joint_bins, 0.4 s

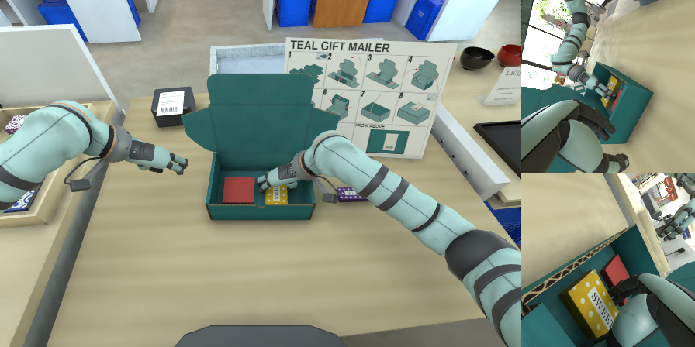R joints 46 32 -41 97 84 -76 -23, 496 -44 20, 26 0 -97, -1 100 0, 64, tips 13 2 105, 18 80 106, 3 78 105. L joints 37 61 -23 115 105 -77 -31, 477 204 123, 37 0 -93, 0 100 0, 30, tips 13 -18 104, 18 -61 105, 4 -60 105. Torso joints 230. Base. Head 0 45. Camera 147 1 547, 60 0 -80, 0 -100 0

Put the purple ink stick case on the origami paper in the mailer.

140 136 129 141 141 116 147 201 128 128 128 128 127 128 128 128 128 128 128 128 128 128 128 128 94 128 128 128 128 128 128 128 128 128 128 128 128 128 128 128
